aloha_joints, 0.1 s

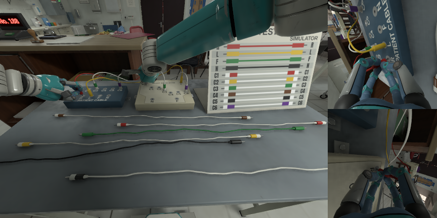R joints 78 1 -100 41 40 -33 126, 647 61 915, 72 24 -65, 65 -56 51, 2, tips 0 -2 120, 12 0 122, 0 13 121, -6 0 122. L joints 43 67 -72 102 12 -31 111, 545 327 915, 75 -19 -63, -64 -46 -62, 1, tips 0 3 120, 13 0 122, 0 -11 122, -5 0 122. Torso joints 548. Base. Head -2 41. Camera 160 -3 1150, 75 -3 -66, -4 -100 0
[0.744, 1.167, -1.254, 1.783, 0.217, -0.537, 1.944, 0.01, 0.000, 0.003, 0.120, 0.013, 0.000, 0.122, 0.000, -0.011, 0.122, -0.005, 0.000, 0.122, 1.366, 0.011, -1.746, 0.717, 0.704, -0.581, 2.195, 0.01, 0.000, -0.002, 0.120, 0.012, 0.000, 0.122, 0.000, 0.013, 0.121, -0.006, 0.000, 0.122, 0.548, 0.000, 0.000, 0.000, -0.042, 0.722]

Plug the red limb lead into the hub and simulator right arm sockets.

[0.732, 1.157, -1.250, 1.772, 0.205, -0.534, 1.946, 0.00, 0.000, -0.013, 0.108, -0.015, 0.000, 0.101, 0.000, 0.016, 0.101, 0.024, 0.000, 0.097, 1.355, -0.003, -1.747, 0.691, 0.702, -0.572, 2.190, 0.00, 0.000, 0.014, 0.107, -0.016, 0.000, 0.099, 0.000, -0.014, 0.101, 0.024, 0.000, 0.096, 0.548, 0.000, 0.000, 0.000, -0.040, 0.721]
